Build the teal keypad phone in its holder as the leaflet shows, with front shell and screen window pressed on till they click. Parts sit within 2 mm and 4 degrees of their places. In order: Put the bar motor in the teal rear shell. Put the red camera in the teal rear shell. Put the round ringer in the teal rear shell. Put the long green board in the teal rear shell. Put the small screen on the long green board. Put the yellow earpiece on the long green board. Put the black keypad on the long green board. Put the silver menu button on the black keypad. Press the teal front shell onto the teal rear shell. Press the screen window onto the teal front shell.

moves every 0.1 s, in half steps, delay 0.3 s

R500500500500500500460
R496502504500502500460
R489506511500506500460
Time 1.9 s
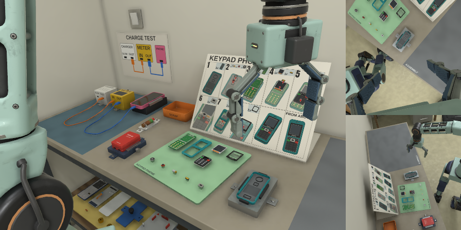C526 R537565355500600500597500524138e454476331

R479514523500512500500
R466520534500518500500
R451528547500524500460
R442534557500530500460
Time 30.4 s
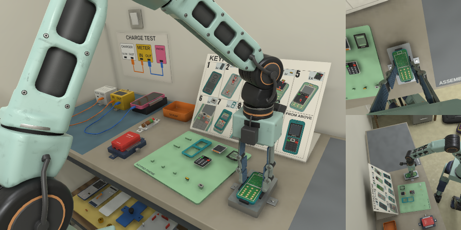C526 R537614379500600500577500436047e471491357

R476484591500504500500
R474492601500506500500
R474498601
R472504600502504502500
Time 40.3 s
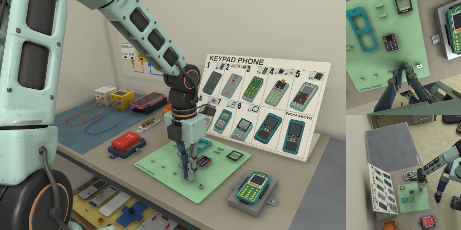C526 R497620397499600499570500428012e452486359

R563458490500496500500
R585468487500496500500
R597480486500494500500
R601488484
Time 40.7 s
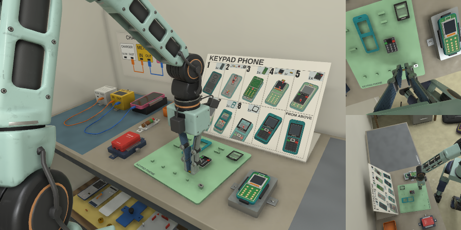C526 R501613397499600500571500429012e451484355

R601498484500496498500
R601504486500494498500
R593510488
R581514487500496498500
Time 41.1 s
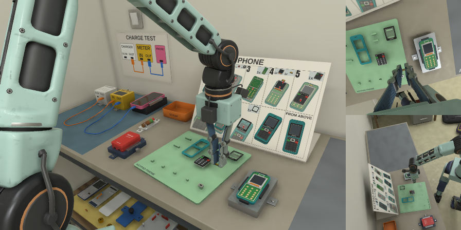C526 R520608393499600500573501432012e460486357

R563522490500496498500
R542524495500496498500
R522522497
R506514500
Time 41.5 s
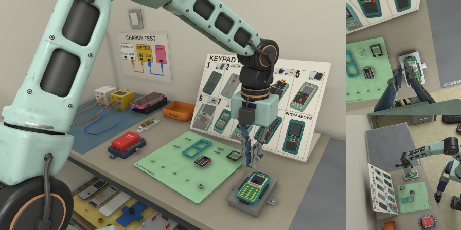C526 R541610390499600499576500434012e472494361

hold
hold
R500500500
hold
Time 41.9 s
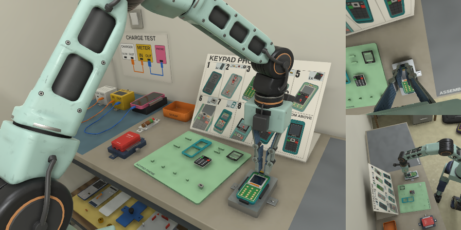C526 R546614389499600499577500436012e477497363

hold
R500504500
R500506500
R500506500
R500504500500500500503
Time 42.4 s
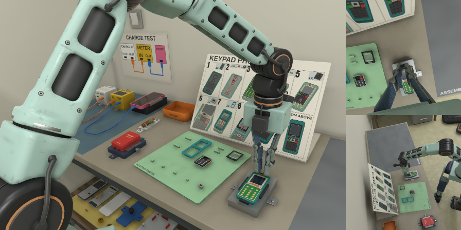C526 R546614389500600499577500436012e477497363

hold
hold
hold
R500488500
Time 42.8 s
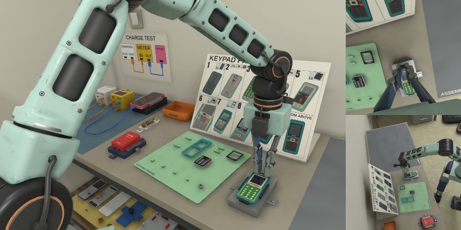C526 R546616389500600499577500436015e477498363

R496476502500500500529
R477468515500502500500
R454470529500504500500
R431478544500506500500
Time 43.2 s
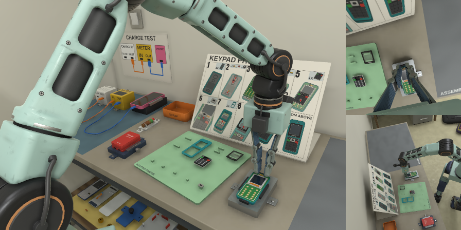C526 R546614389500600499577500436016e477498363

R414486555500506500500
R406494562500506502500
R406502562500506502500
R416512555500506502500
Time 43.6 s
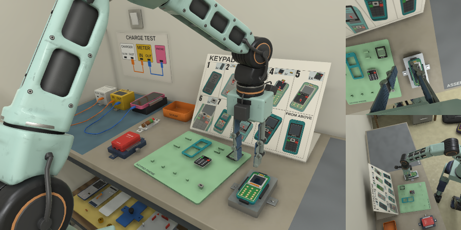C526 R535608397500600500574500433044e470493362

R425520549500506500500
R444528535
R465530522500502502500
R483524511500502502500
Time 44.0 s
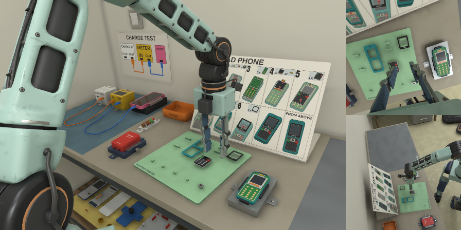C526 R516610410500600500571500430044e459491364

R494518506
hold
hold
hold
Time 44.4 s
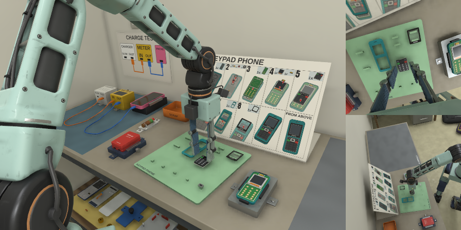C526 R509615414500600499570500428044e456492368

hold
R500510500
R500520500
R502518500500502500500
R502510502
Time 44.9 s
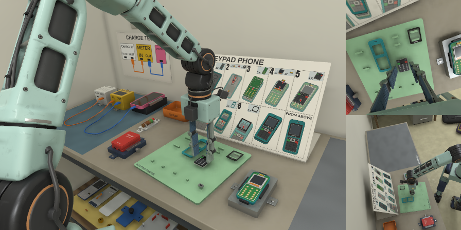C526 R509616414499600499570500429044e456493368

R500504502
hold
hold
R500500500500500500488
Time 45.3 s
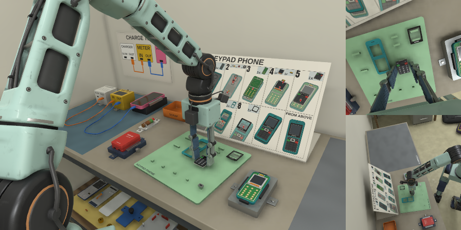C526 R509619414499600499569500428044e457494370

hold
hold
hold
hold
hold
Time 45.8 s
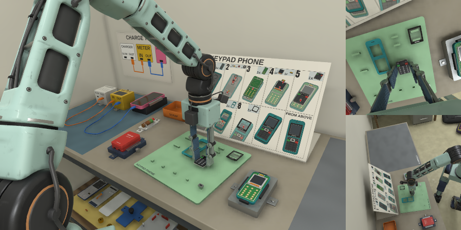C526 R509619414499600499569500428037e457494370

R500490500500500500496
R500478498
R507462486500498500500
R518456473500496500500
R531458450500494500500
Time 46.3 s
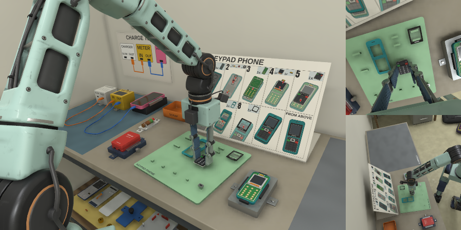C526 R509618414499600499569500428035e457494370

R542466430500494500500
R547480419500496500500
R549490417500496500500
R551496417498496500500
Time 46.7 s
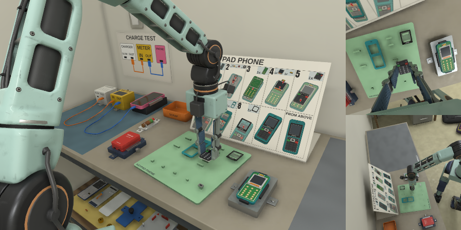C526 R514609406500600500572500430035e457489363

R551502417498494500500
R547510425
R540516432500496500500
R529522450500496500500
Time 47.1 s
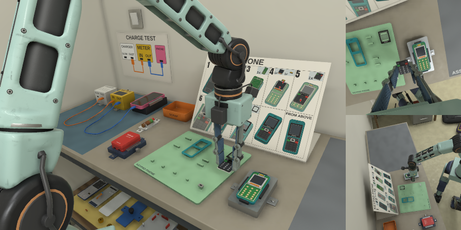C526 R523607390500600500574500432035e461486355

R520524467498496498500
R511522483498498498500
R504514494
R500506500
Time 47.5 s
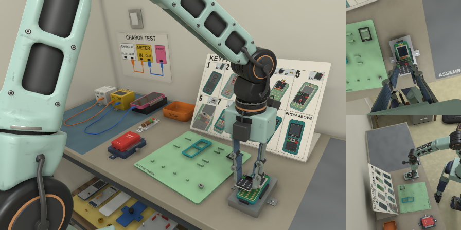C526 R532610376499600501576501435035e467486352

hold
R500500500
hold
hold
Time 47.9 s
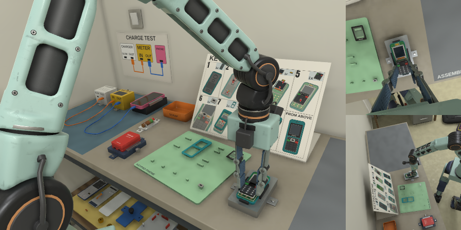C526 R533613374500600500577500436035e469487353

hold
R500506500
R500510500
R500510500
R500506500500500500510
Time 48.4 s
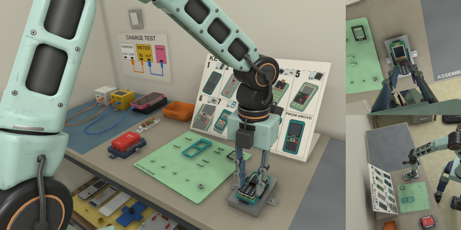C526 R533613374500600500577500436035e469487353

hold
hold
hold
hold
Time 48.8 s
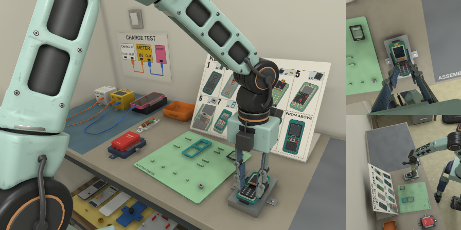C526 R533615374500600500577500436035e469488353

R500500500500500500492
hold
hold
hold
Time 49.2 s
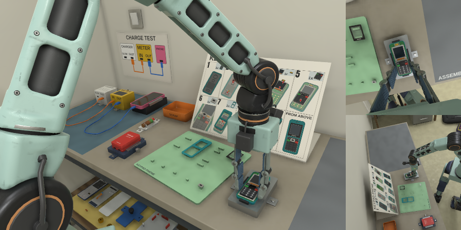C526 R533615374500600500577500436045e469488353

R500488500
R494478502500500500487
R475472510500504500500
R451474521500506500500
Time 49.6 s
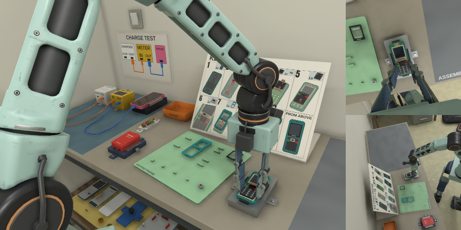C526 R533615374500600500577500436037e469488353

R426484533500506500500
R411494541500506500500
R411506541500506502500
R420514535500508502500
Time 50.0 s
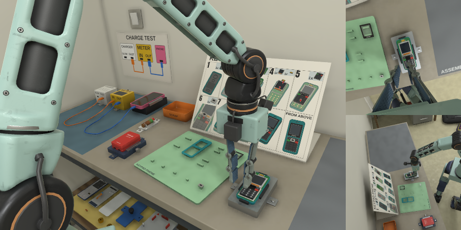C526 R526610377500600500575500433024e464485351

R442524524500508502500
R461530516
R482526507500502502500
R494516504
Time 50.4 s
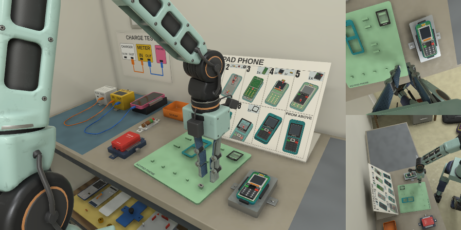C526 R509611385500600500571500430024e454482349

hold
R502502500
hold
hold
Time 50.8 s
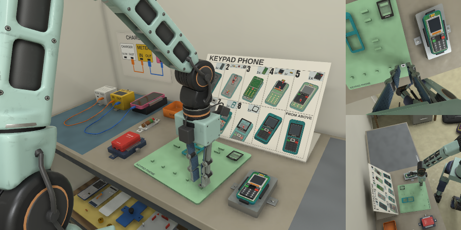C526 R504616387499600499570500428024e454483352

R500510500
R500520500
R500520500
R500512500e499506514
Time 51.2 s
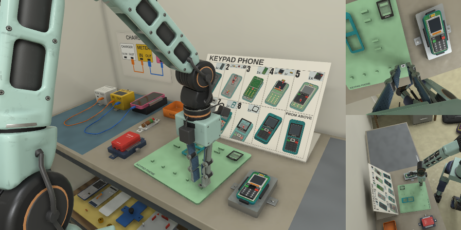C526 R504616387499600500570500428024e454483352

hold
hold
hold
R500500502500500500487
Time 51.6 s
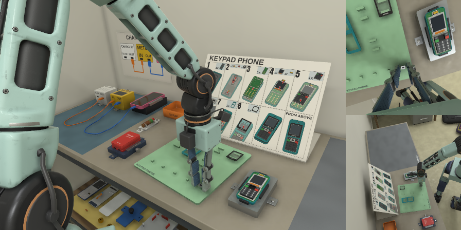C526 R504620387499600499570500428024e455484355

hold
R500500500
hold
hold
hold
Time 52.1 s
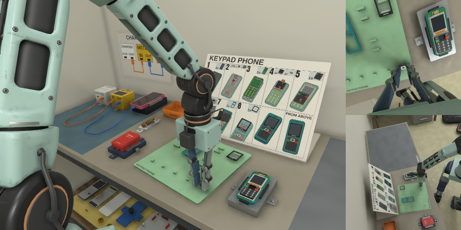C526 R504620387499600500570500428016e455484356

R500492500500500500496
R502480500
R510466497500498500500
R523458491500496500500
R547458483500494500500
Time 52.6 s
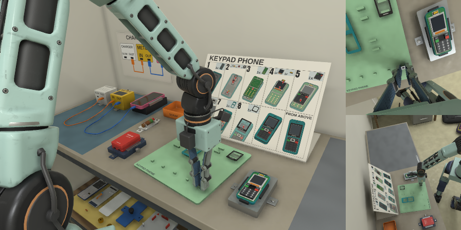C526 R504620387499600499570500428014e455484355

R570466476500494500500
R582482473498494500500
R584494473
R578504475500494498500
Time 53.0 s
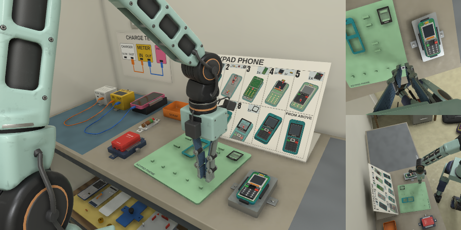C526 R510611385500600500572500430014e454482350

R569510478500494498500
R551516483500496498500
R535520488500496498500
R518518495
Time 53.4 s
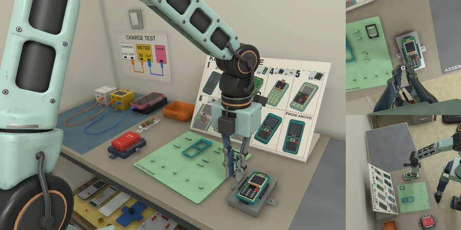C526 R527609379499600499575500433014e463485353

R506512498
R500506500
hold
hold
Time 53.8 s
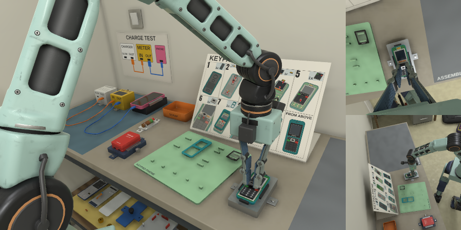C526 R535613376499600499576500436014e469489355

hold
R500504500
R500506502
R500506500
R500504500500500500510
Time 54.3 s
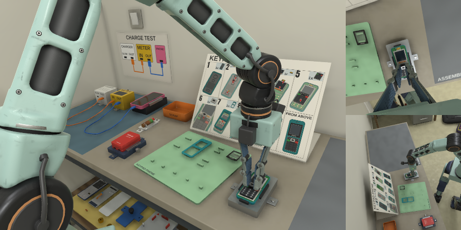C526 R535613376500600499576500435014e469489355

R500502500500500500503
hold
hold
hold
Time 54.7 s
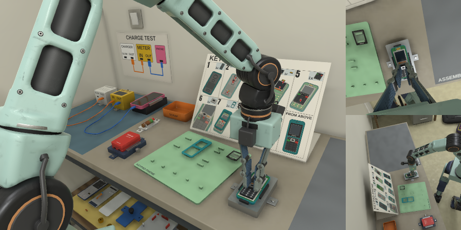C526 R535614376500600499576500435014e470489356

hold
R500490500
R498478504500500500540
R489472521
R477472545500502500500
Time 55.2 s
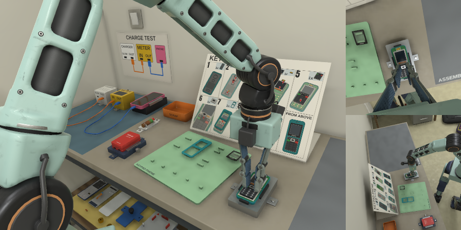C526 R535614376500600499576500435017e470489356

R466476570500504502500
R457484585500504502500
R452492593500504500500
R452496595500504500500
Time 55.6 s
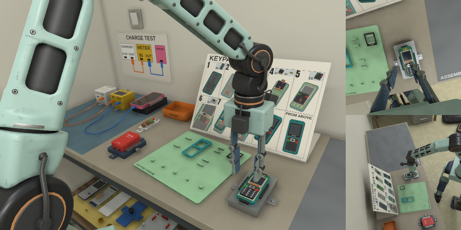C526 R532608383500600499576500435051e466488355

R452498595500504500500
R454504595502504500500
R452510595502504500500
R452514589500504500500
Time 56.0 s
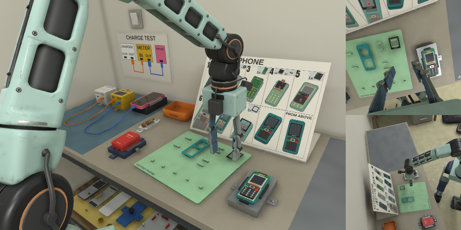C526 R522607404500600499574500432057e461489362

R457520583502504500500
R461526574502504502500
R473532554502504502500
R484534535
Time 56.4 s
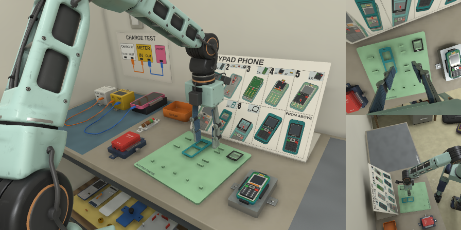C526 R512609424500600499572499430057e457494371

R493526518
R498516506
hold
R500502498
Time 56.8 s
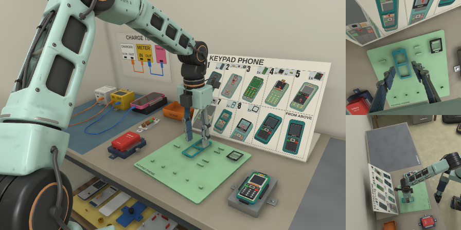C526 R507616434499600499570500428057e456501378

hold
hold
R500510500
R500518500498502500500
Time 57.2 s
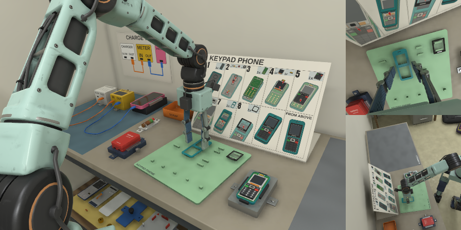C526 R507617434499600500570500428057e456502379

R500516500
R500510502500500500500
hold
hold
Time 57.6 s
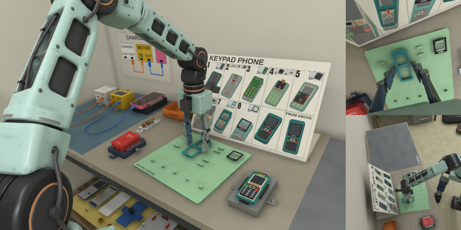C526 R507619434499600499569500428057e456503380

R500500498500500500488
hold
hold
hold
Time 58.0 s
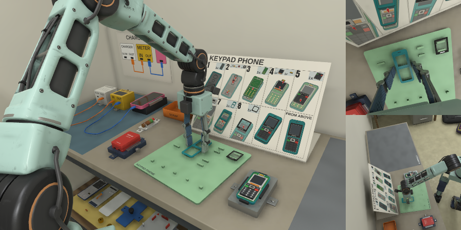C526 R507620435499600499569500428057e457503380

hold
R500500502500500500496
hold
R500500500
hold
R500498500
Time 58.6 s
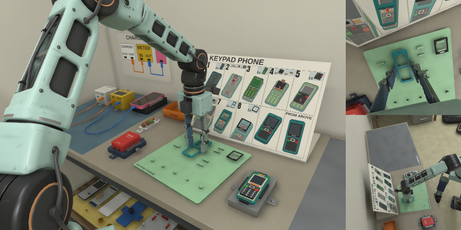C526 R507620434499600499569500428048e457503380

R500488500
R502476496
R509464485500498500500
R518456467500496500500
R532456442500496500500
